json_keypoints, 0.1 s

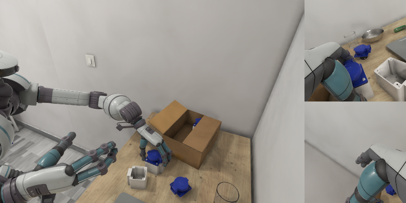R 503 -465 377, 70 72 4, 71 -70 10, 119, tips 21 -14 152, 30 130 154, 6 130 155. L 746 -324 61, 0 -29 -96, -69 69 -21, 93, tips 22 -1 153, 30 -116 154, 6 -114 154. Camera 548 -845 715, 29 81 -51, 94 -33 1
{"right": {"points": [418.9, -550.7, 372.8, 453.3, -416.4, 370.7, 552.0, -513.4, 384.0], "thumb": [21.3, -13.5, 151.9], "index": [30.0, 129.5, 153.6], "middle": [5.7, 130.2, 154.5]}, "left": {"points": [745.8, -288.8, 175.3, 706.8, -285.0, 48.5, 785.3, -362.9, 72.6], "thumb": [21.7, -1.2, 153.4], "index": [29.7, -115.5, 154.3], "middle": [6.0, -114.1, 154.4]}}

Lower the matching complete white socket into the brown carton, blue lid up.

{"right": {"points": [419.2, -550.6, 372.7, 453.6, -416.3, 370.6, 552.3, -513.2, 383.9]}, "left": {"points": [745.8, -288.7, 175.2, 708.6, -286.7, 49.1, 783.4, -360.9, 71.9], "thumb": [21.7, -5.2, 153.4], "index": [29.7, -115.7, 154.4], "middle": [6.0, -109.1, 154.4]}}
